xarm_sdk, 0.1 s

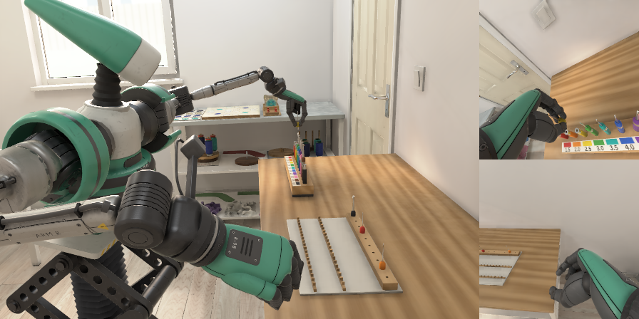R 512 -387 211, 2 60 -80, 100 -3 -1, 13, tips 15 27 124, 15 67 126, 6 44 74, -10 41 66, -21 39 60. L 428 696 198, 5 1 -100, -86 -51 -5, 3, tips 15 -37 124, 23 -55 125, 5 -56 125, -11 -43 56, -22 -42 51. Base. Camera 603 -880 522, -24 93 -28, 97 24 -5
right.set_servo_cartesian([512.3, -387.3, 210.7, -179.6, -37.0, 87.9])
right.set_gripper_position(118)
right.move_thumb(15.3, 26.9, 124.3)
right.move_index(15.4, 66.7, 125.6)
right.move_middle(6.5, 43.8, 74.0)
right.move_ring(-9.7, 40.5, 65.7)
right.move_little(-21.3, 39.1, 59.5)
left.set_servo_cartesian([427.8, 696.2, 198.1, -176.9, -0.9, -59.3])
left.set_gripper_position(27)
left.move_thumb(15.0, -37.4, 124.1)
left.move_index(23.1, -54.9, 125.3)
left.move_middle(5.4, -56.0, 125.5)
left.move_ring(-10.5, -43.3, 55.5)
left.move_little(-22.2, -42.2, 50.7)
base.move(0.0, 0.0, 0.0)

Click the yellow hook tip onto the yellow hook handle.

right.set_servo_cartesian([512.4, -387.6, 210.3, -179.6, -37.0, 87.9])
right.set_gripper_position(119)
right.move_thumb(15.2, 27.0, 124.3)
right.move_index(14.8, 66.2, 125.3)
right.move_middle(6.4, 43.7, 74.0)
right.move_ring(-9.8, 40.6, 65.6)
right.move_little(-21.1, 39.1, 59.6)
left.set_servo_cartesian([425.6, 699.7, 164.8, -176.7, -0.6, -58.4])
left.set_gripper_position(0)
left.move_thumb(17.1, -54.1, 118.2)
left.move_index(21.1, -45.7, 121.5)
left.move_middle(5.3, -46.1, 120.6)
left.move_ring(-10.8, -43.6, 55.3)
left.move_little(-21.7, -42.1, 50.6)
base.move(-0.1, 0.0, 0.0)
